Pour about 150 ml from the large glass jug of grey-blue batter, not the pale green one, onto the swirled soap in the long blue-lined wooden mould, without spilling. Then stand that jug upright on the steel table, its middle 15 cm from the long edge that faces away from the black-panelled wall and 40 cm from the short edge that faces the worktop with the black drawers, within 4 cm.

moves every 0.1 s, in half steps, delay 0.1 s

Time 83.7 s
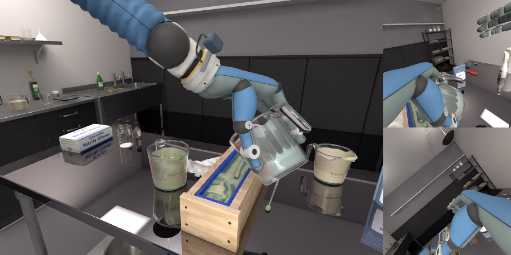C519 R577496318455526585586489549154t526483696i537667698m507668700r478668694e548398191 L545551358537590478422517440117t526493698i536348703m507352700r478347694e401438344

hold
hold
hold
Lt500477500r500504501
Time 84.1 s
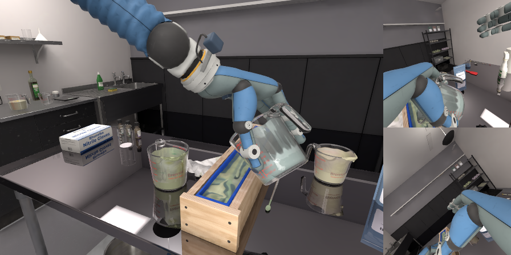C519 R577496318455526585586489549154t526483696i537667698m507668700r478668694e548398191 L545551358537590478422517440117t526493698i536348703m507352700r478347694e401438344

hold
hold
hold
hold
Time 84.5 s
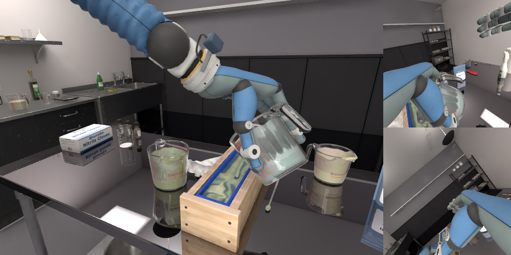C519 R577496318455526585586489549154t526483696i537667698m507668700r478668694e548398191 L545551358537590478422517440117t526493699i536348703m507352700r477347694e401438344

hold
hold
hold
hold
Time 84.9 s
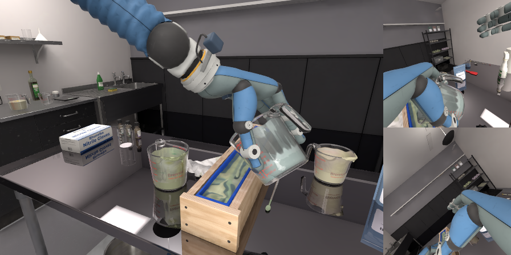C519 R577496318455526585586489549154t526483696i537667698m507668700r478668694e548398191 L545551358537590478422517440117t526493699i536348703m507352700r477347694e401438344

hold
hold
hold
hold
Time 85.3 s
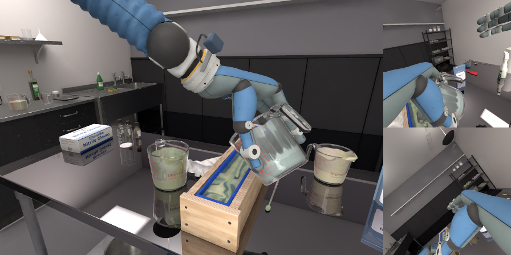C519 R577496318455526585586489549154t526483696i537667698m507668700r478668694e548398191 L545551358537590478422517440117t526493699i536348703m507352700r477347694e401438344

hold
hold
hold
hold
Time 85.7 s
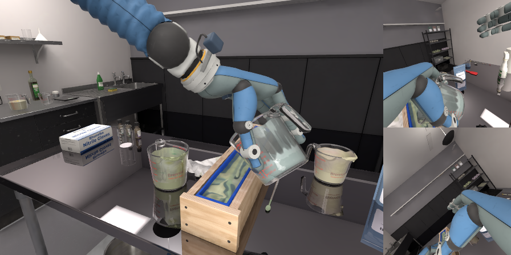C519 R577496318455526585586489549154t526483696i537667698m507668700r478668694e548398191 L545551358537590478422517440117t526493699i536348703m507352700r477347694e401438344

hold
hold
hold
hold
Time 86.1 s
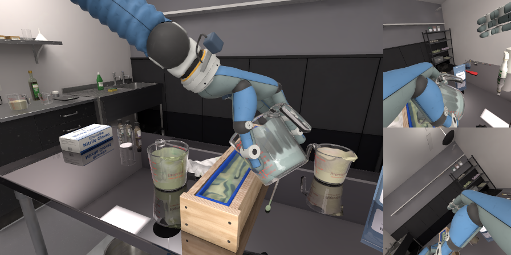C519 R577496318455526585586489549154t526483696i537667698m507668700r478668694e548398191 L545551358537590478422517440117t526493699i536348703m507352700r477347694e401438344

hold
hold
L492492499498500498500
L490494501492500495500
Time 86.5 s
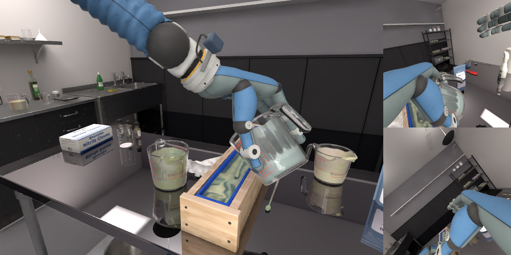C519 R577496318455526585586489549154t526483696i537667698m507668700r478668694e548398191 L545551358537590478422517440117t526493699i536348703m507352700r477347694e401438344

L485494507483500488500
L483496514475500484500
L478496520470500479500
L478496522468500477500
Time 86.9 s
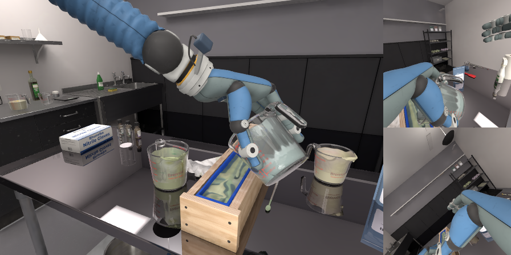C519 R577496318455526585586489549154t526483696i537667698m507668700r478668694e548398191 L544551359543585469423516438117t526493699i536348703m507352700r477347694e395444350

L478494518472498477500
L483492514476498482500
L485488511481498484500
L487486509483500486500t499477499r502504500
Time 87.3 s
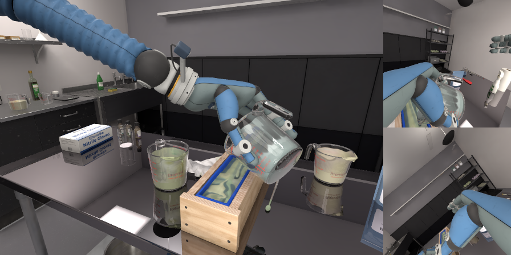C519 R577496318455527585586489549154t526483696i537667698m507668700r478668694e548398191 L542551362552573456425514435117t526493699i536348703m507352700r477347694e383460360

L487488509485500488500
L487486511485500490500
L487488509485500490500r501505501
L487486511487498489500
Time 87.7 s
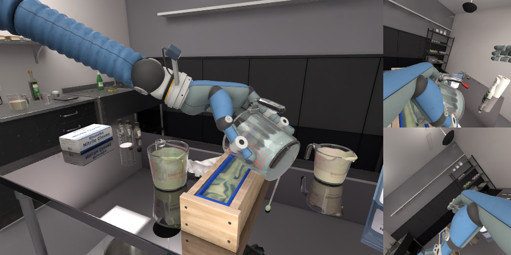C519 R577496318455526585586489549154t526483696i537667698m507668700r478668694e548398191 L541549363557564449426513434117t525493698i536348703m507352700r478347693e379466363

L487488511487498489500t501477500
L485490509487500491500
Re511512509 L487488509487500491500e511524495
Re511512507 L485490511487500491500i500499500e511524495
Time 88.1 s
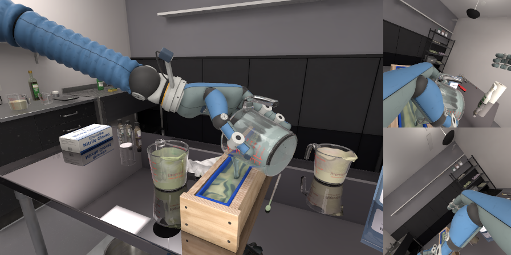C519 R577496318455526585586489549154t526483696i537667698m507668700r478668694e548398191 L539547365561556443427512433117t525492698i536348703m507352700r477347693e375472364

Re511512509 L487490511487498489500e511528495
Re511514511 L485492511487498489500t502477500m501510500e511528495
L485492509487498491500e513524495
L485492511487500491500t501478500i500503501m501509500e513524493
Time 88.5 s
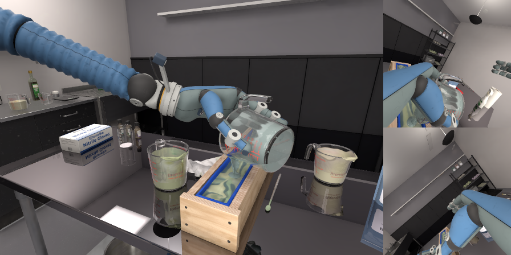C519 R577496318455526585586489549154t526483696i537667698m507668700r478668694e548398191 L538547367564547439428511432117t525492699i536347702m507352700r477347693e373476365

L487490513487500491500
L485494511487500491500m501510500
L487494511487498491500t501478499i500501500
L487492509489498491500i500499500m501511500
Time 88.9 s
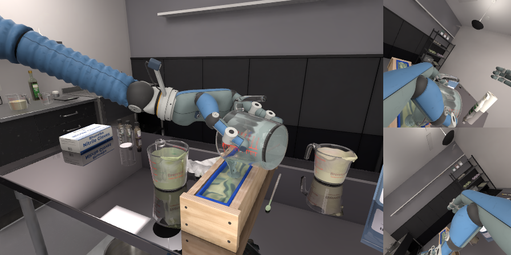C519 R577496318455526585586489549154t526483696i537667698m507668700r478668694e548398191 L536546370566538436428509431110t524488699i536352704m507351700r478349694e372481365

Lt503482499m501512499
Lt503481499i500498499m501513499
Li500501499
L496494498500500500500
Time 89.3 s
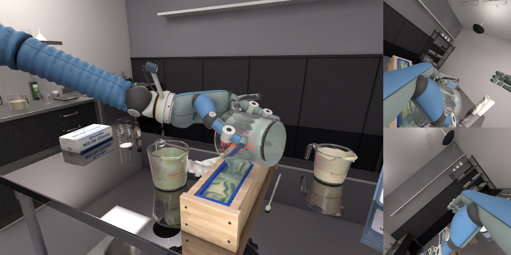C519 R577496318455526585586489549154t526483696i537667698m507668700r478668694e548398191 L536545371568533435429509430110t525488698i536352703m507351700r478349694e371484365

Lt502480499m501514499
Li500501500
L494494497
hold
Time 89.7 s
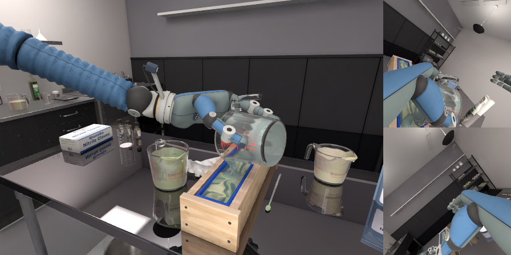C519 R577496318455526585586489549154t526483696i537667698m507668700r478668694e548398191 L536545371568533434429509431109t525488698i536353703m506351700r478349694e371484365

L496494496502500502500
L499494492506500505500
L506494482515500510500
L510494475525500516500
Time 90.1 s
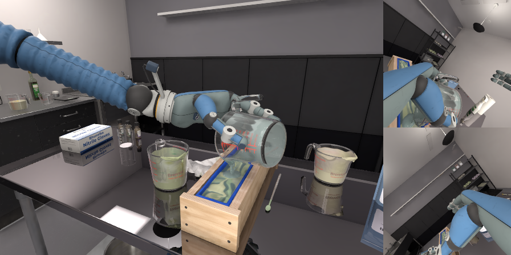C519 R577496318455526585586489549154t526483696i537667698m507668700r478668694e548398191 L536546370567536435428508431109t525488698i536353703m506351700r478349694e371483365

L515494469530500521500
L517498468534500523500
L517502468536502524500
L515506469536502524500
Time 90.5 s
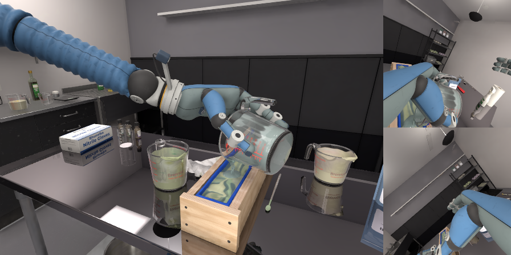C519 R577496318455526585586489549154t526483696i537667698m507668700r478668694e548398191 L539547365562555444427512432109t526488698i536353703m506351700r478350694e374474365

L515506471536502524500
L513504471536500524500
L511498473534500523500
L508494475532502523500
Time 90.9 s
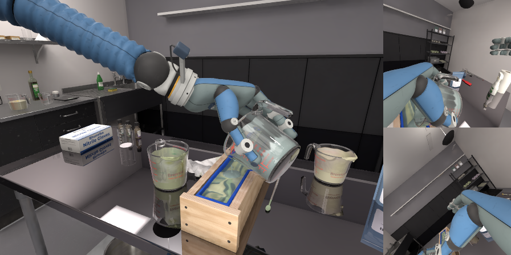C519 R577496318455526585586489549154t526483696i537667698m507668700r478668694e548398191 L543551361552574458425515435109t526488698i536353703m506351700r478350694e382462361

L504490484524502518500
L499492490519502514500
L494494495
hold
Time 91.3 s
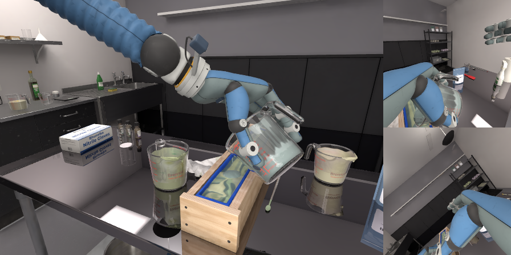C519 R577496318455526585586489549154t526483696i537667698m507668700r478668694e548398191 L544551359543584469423516438109t527488698i536353703m506351700r478350694e392448353

hold
hold
hold
hold
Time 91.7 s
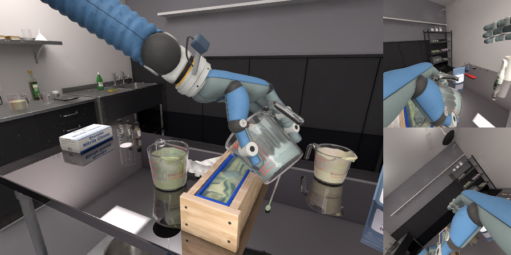C519 R577496318455526585586489549154t526483696i537667698m507668700r478668694e548398191 L544551359543585469423516438109t527488698i536353703m506351700r478350694e393446352

hold
hold
L492494497
hold
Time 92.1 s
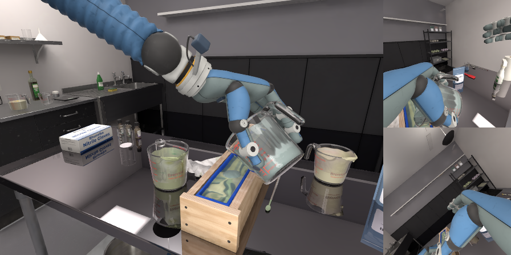C519 R577496318455526585586489549154t526483696i537667698m507668700r478668694e548398191 L544551359543585469423516438109t527488698i536353703m506351700r478350694e393446351

hold
Lt499480499
hold
hold
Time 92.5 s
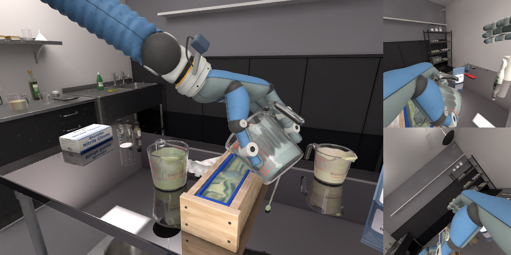C519 R577496318455526585586489549154t526483696i537667698m507668700r478668694e548398191 L544551359543585469423516438109t527488698i536353703m506351700r478350694e393446352

hold
hold
hold
hold
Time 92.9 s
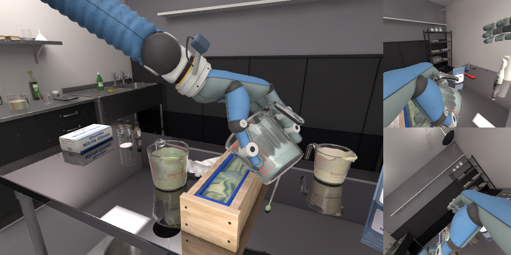C519 R577496318455526585586489549154t526483696i537667698m507668700r478668694e548398191 L544551359543585469423516438109t526488698i536353703m506351700r478350694e393446352

hold
hold
hold
hold
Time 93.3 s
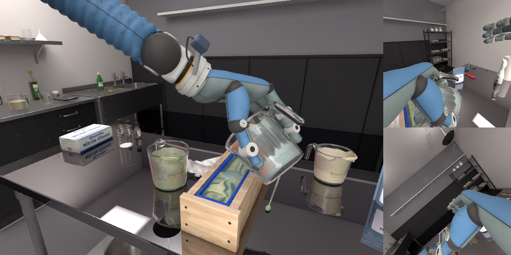C519 R577496318455526585586489549154t526483696i537667698m507668700r478668694e548398191 L544551359543585469423516438109t526488698i536353703m506351700r478350694e393446352

hold
Lt499480499m502515500
hold
hold
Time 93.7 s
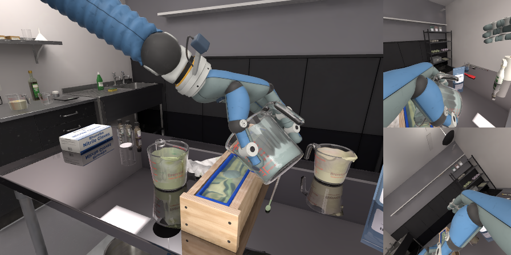C519 R577496318455526585586489549154t526483696i537667698m507668700r478668694e548398191 L544551359543585469423516438109t526488698i536353703m507351700r478350694e393446352

hold
hold
hold
hold
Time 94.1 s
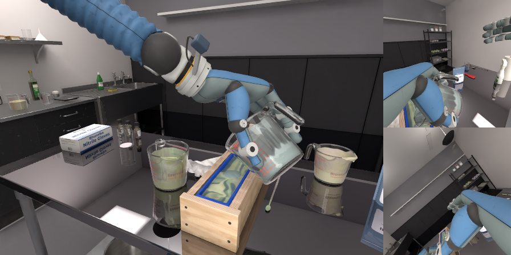C519 R577496318455526585586489549154t526483696i537667698m507668700r478668694e548398191 L544551359543585469423516438109t526488698i536353703m507352700r478350694e393446352

hold
hold
hold
hold
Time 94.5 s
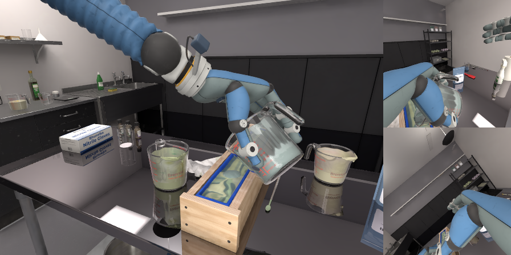C519 R577496318455526585586489549154t526483696i537667698m507668700r478668694e548398191 L544551359543585469423516438109t526488698i536353703m507352700r478350694e393446352

hold
hold
hold
hold
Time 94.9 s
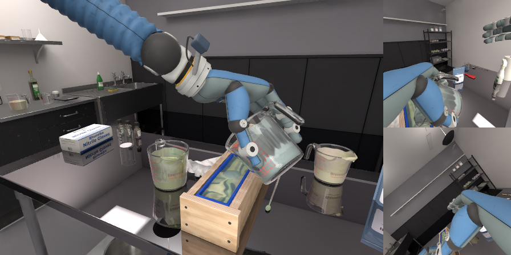C519 R577496318455526585586489549154t526483696i537667698m507668700r478668694e548398191 L544551359543585469423516438109t526488698i536353703m507352700r478350694e393446352

hold
hold
hold
hold
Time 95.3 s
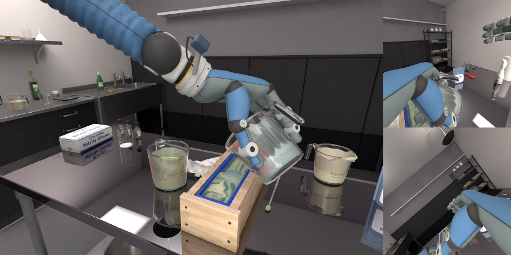C519 R577496318455526585586489549154t526483696i537667698m507668700r478668694e548398191 L544551359543585469423516438109t526488698i536353703m507352700r478350694e393446352

hold
hold
hold
hold
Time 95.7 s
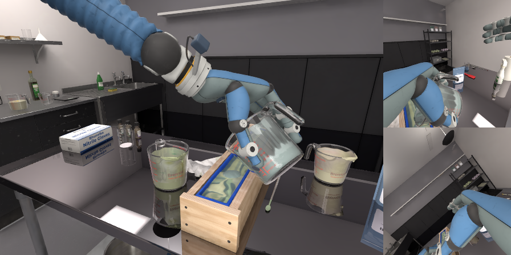C519 R577496318455526585586489549154t526483696i537667698m507668700r478668694e548398191 L544551359543585469423516438109t526488698i536353703m507352700r478350694e393446352

hold
hold
hold
hold
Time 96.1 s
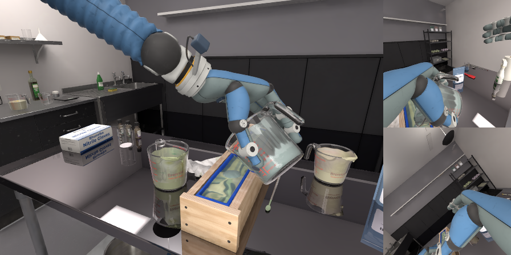C519 R577496318455526585586489549154t526483696i537667698m507668700r478668694e548398191 L544551359543585469423516438109t526488698i536353703m507352700r478350694e393446352

hold
hold
hold
hold
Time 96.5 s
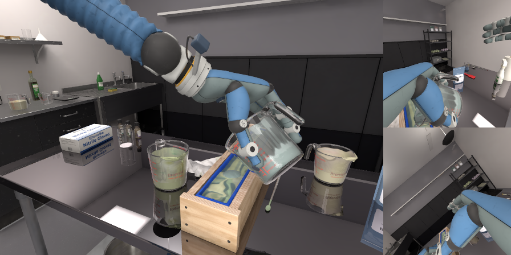C519 R577496318455526585586489549154t526483696i537667698m507668700r478668694e548398191 L544551359543585469423516438109t526488698i536353703m507352700r478350694e393446352

hold
hold
hold
hold
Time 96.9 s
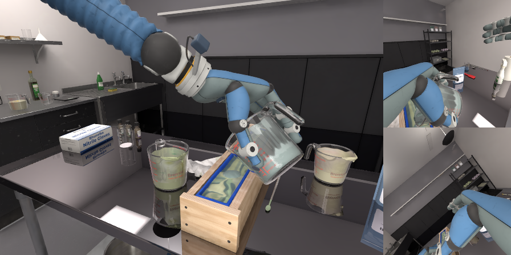C519 R577496318455526585586489549154t526483696i537667698m507668700r478668694e548398191 L544551359543585469423516438109t526488698i536353703m507352700r478350694e393446352

hold
hold
L492492497502500500500
L488488499506500503500
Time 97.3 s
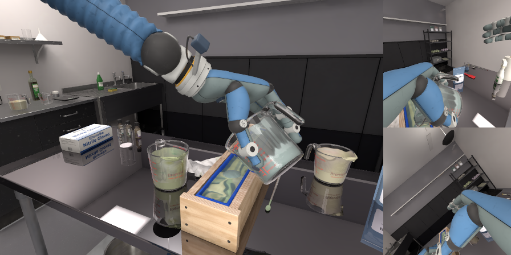C519 R577496318455526585586489549154t526483696i537667698m507668700r478668694e548398191 L544551359543585469423516438109t526488698i536353703m507352700r478350694e393446352

L478482500511504507500
L468474503519506512500
L456468502524510518500
L445464503530512521500
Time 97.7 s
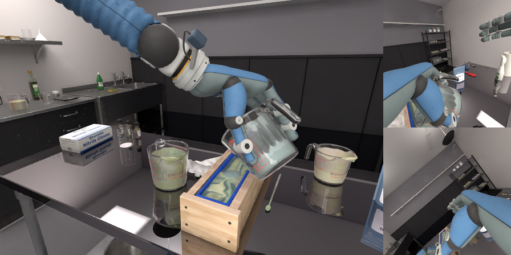C519 R577496318455526585586489549154t526483696i537667698m507668700r478668694e548398191 L540549359538589475421517441109t526488698i536353703m507352700r478350694e394440350

L433464510532512523500
L424468517532510523500
L409478527528508523500
L398486534522506520500
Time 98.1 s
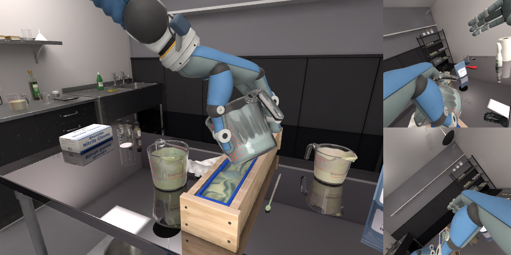C519 R577496318455526585586489549154t526483696i537667698m507668700r478668694e548398191 L529544362526596490415518450109t526488698i536353703m507352700r478350694e395422340

L385494543518502518500
L377496548517500516500
L375500550515500515500e462470500
L375500550515502515500t497480499r499502500e459474504
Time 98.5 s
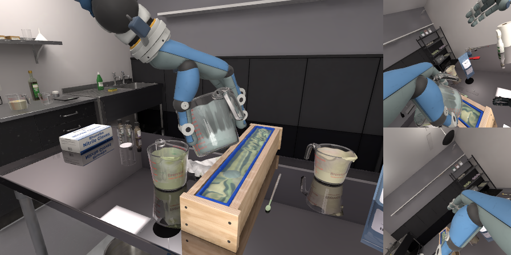C519 R577496318455526585586489549154t526483696i537667698m507668700r478668694e548398191 L509543370518598502413517454109t527488698i536353703m507352700r478350694e387411338

R496496498 L375502548513502515500e464474499
L375500548513502515500e469468493
L375500548513500515500e469470491
L375502548515500515500e469474493
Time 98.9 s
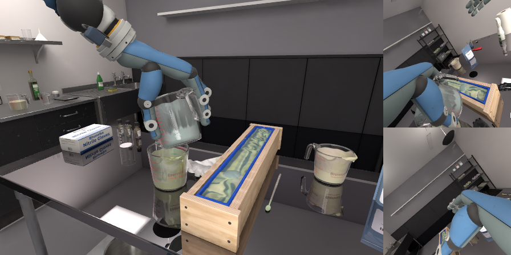C519 R577496318455526585586489549154t526483696i537667698m507668700r478668694e548399191 L487543380511599511412515456109t527488698i536353703m507351700r477350694e373407343

L377502548515498515500e469476493
L375502550515498515500e471478493
L377500550513500515500e469478493
L375502550513500515500e469482493
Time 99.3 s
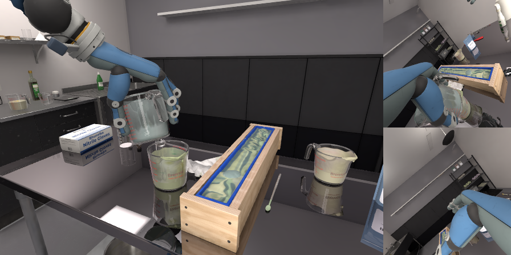C519 R577496318455526585586489549154t526483696i537667698m507668700r478668694e548399191 L465544390504598521411513456109t527488698i536353703m508351700r477349694e360403345

L375502550515500515500e466484495
L377502548515498513500e466488497
L377502548515498513500e464490497
L379506549515498513500
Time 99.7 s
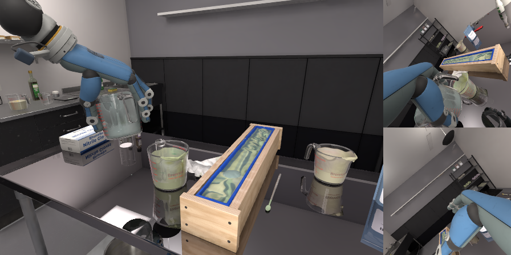C519 R577496318455526585586489549154t526483696i537667698m507668700r478668694e548399191 L444545399498596529410511458109t527488698i536353703m508351700r477349694e346401347

L387516545515498513500
L398530540513498513500
L414550534511498513500
L427568527509498511500
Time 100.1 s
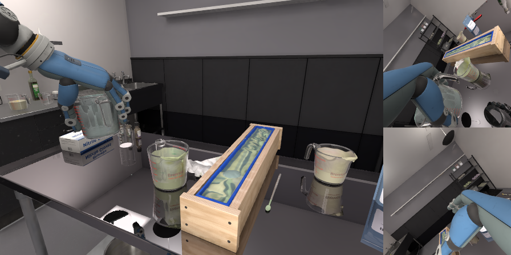C519 R577496318455526585586489549154t526483696i537667698m507668700r478668694e548399191 L424550408492593537410509458109t527488698i536353703m508351700r477349694e335402348

L442582520507500509500e495572548
L446588519509500507500e491582551
L450590517507500507500e493586550
L450586515508500505500t496480499m501515499r501503500e496584544
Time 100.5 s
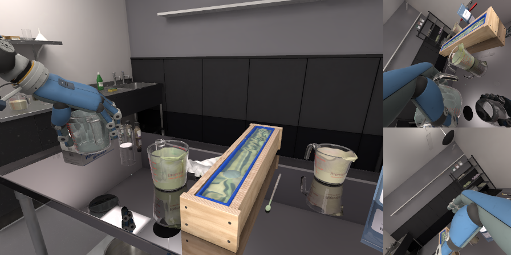C519 R577496318455526585586489549154t526483696i537667698m507668700r478668694e549399191 L414566412487590541409506459109t527488698i536354703m508351700r477349694e331413356

L459578512508500505500e498578538
L467568509e501572532
L480554504
L486542503
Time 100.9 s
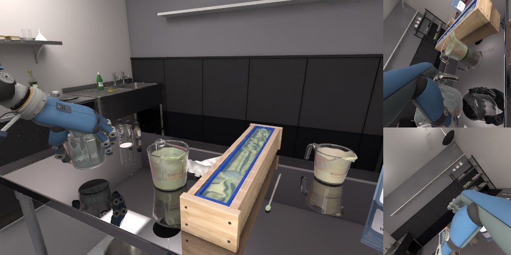C519 R577496318455527585586489549154t526483696i537667698m507668700r478668694e548399191 L407581415485588544409505459109t527488698i536354703m508351700r478350694e328427363

L492534499502500500500
L494530497
L498524498
L498518498
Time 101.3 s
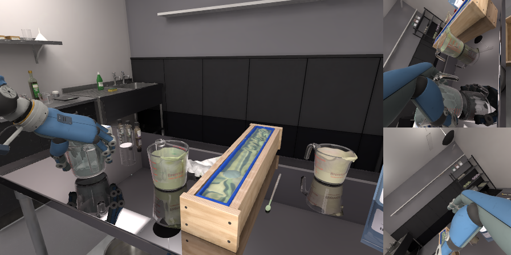C519 R577496318455526585586489549154t526483696i537667698m507668700r478668694e549399191 L406589416484588545409505459109t527488698i536354703m508351700r478349694e329435366

L498510498
hold
hold
L496496498
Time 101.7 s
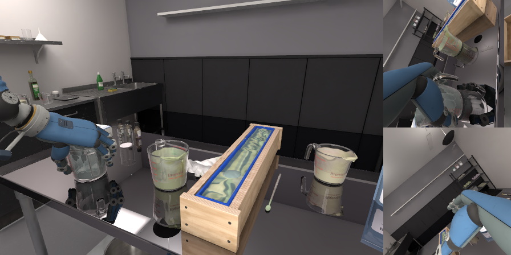C519 R577496318455526585586489549154t526483696i537667698m507668700r478668694e548399191 L406591416485588545409505459109t526488698i536354703m508351700r478349694e330438367

hold
hold
L496500498t499490500m500507500r500502500
Lt501500500m500501500r500501500
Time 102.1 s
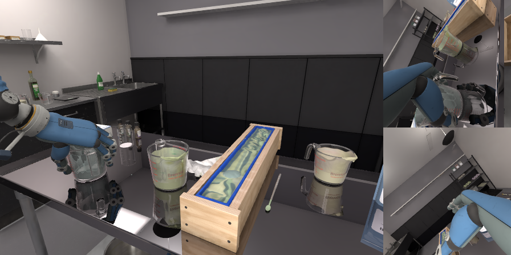C519 R577496318455526585586489549154t526483696i537667698m507668700r478668694e549399191 L406591416485588545409505459109t526488698i536354703m508351700r478349694e330438367

Lt500501500i500498500m500499500r500498500
Lt500502500i500498501m500497500r500497500
Lt500503500i500499501m500496500r500496500
Lt500513500i500492499m500492500r500494500
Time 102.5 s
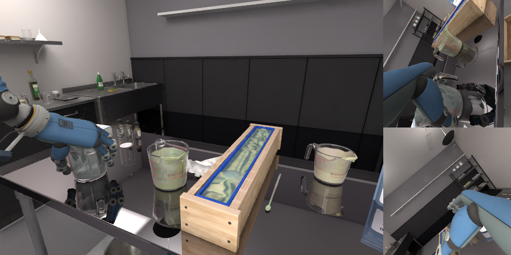C519 R577496318455526585586489549154t526483696i537667698m507668700r478668694e549399191 L406591416484588545409505459115t526490698i536350703m508349700r478347694e330438367

Lt501518501i500487497m499485500r500484500
Lt501518499i501483495m499487499
Lt500515497m499492499r500492499
Lr500499500
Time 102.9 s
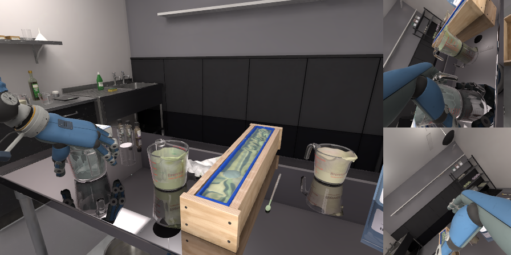C519 R577496318455526585586489549154t526483696i537667698m507668700r478668694e549399191 L406592416485588545409505459149t527510698i537336699m507334700r478331694e330438367

Lm500499500
Lt500502500
hold
hold
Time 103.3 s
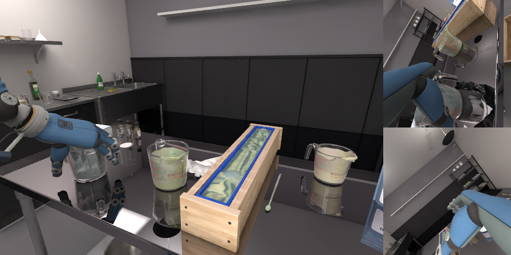C519 R577496318455526585586489549154t526483696i537667698m507668700r478668694e549399191 L406592416485588545409505459154t526518696i537333698m507332700r478331694e330438367

hold
hold
hold
hold
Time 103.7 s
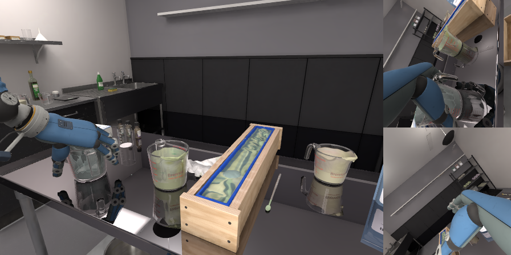C519 R577496318455526585586489549154t526483696i537667698m507668700r478668694e549399191 L406592416485588545409505459154t526517696i537333698m507332700r478331694e330438367

hold
hold
hold
hold
